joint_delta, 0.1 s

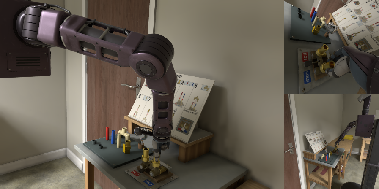R joints 78 58 -134 91 -20 1 96, 437 -255 85, 0 0 -100, 71 70 0, 16, tips 12 23 104, 21 52 106, 5 52 105, -8 34 49, -18 33 44. Torso joints 833. Base. Camera -124 -842 513, 61 76 -23, 79 -62 6

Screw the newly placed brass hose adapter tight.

R472512526598675236519486t504517494i497489496m500492496r500501499l500501499 B500500500
